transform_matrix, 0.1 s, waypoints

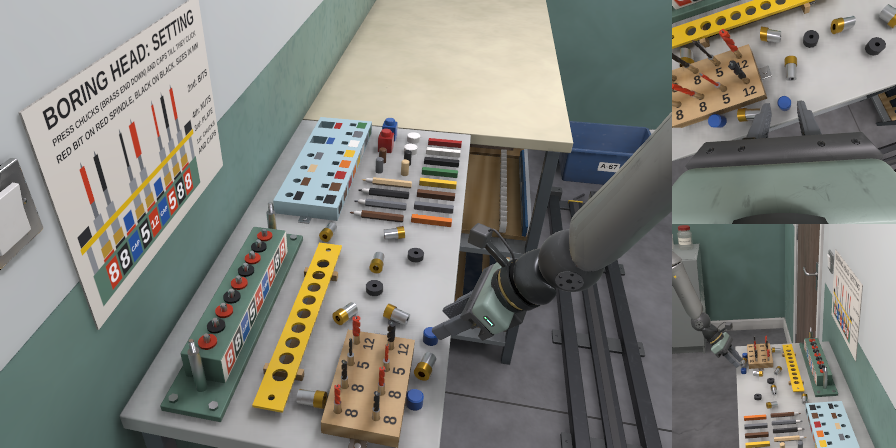R 513 -1 873, 62 -17 -77, -26 -97 0, 37. Base. Camera 524 651 1515, 19 -79 -59, -97 -22 -2
matrix: 0.741 -0.257 0.621 0.513 -0.196 -0.966 -0.166 -0.001 0.643 0.001 -0.766 0.873; gripper: 0.037
base: 0.000 0.000 0.000

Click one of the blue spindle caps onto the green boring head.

matrix: 0.742 -0.254 0.620 0.519 -0.197 -0.967 -0.160 -0.004 0.641 -0.003 -0.768 0.858
base: 0.000 -0.001 0.000
